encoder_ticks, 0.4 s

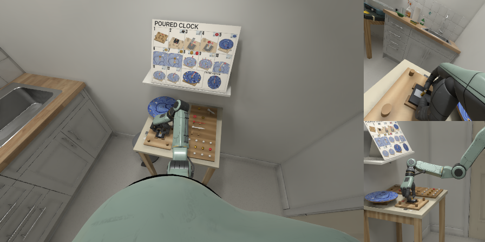R joints 18 26 77 40 -99 -66, 624 -36 34, -13 10 -99, 52 85 2, 13, tips 22 32 129, 24 75 131, 8 54 76, -13 51 67. Torso joints 710. Base. Head -17 53. Camera 101 -22 822, 58 -18 -80, -30 -96 0
2258,2345,2922,2502,918,1296,13,22,32,129,24,75,131,8,54,76,-13,51,67,710,0,0,2048,1853,2648

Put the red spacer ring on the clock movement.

2273,2288,3037,2466,988,1458,10,22,35,129,23,77,131,8,53,88,-13,48,79,710,0,0,2048,1853,2648
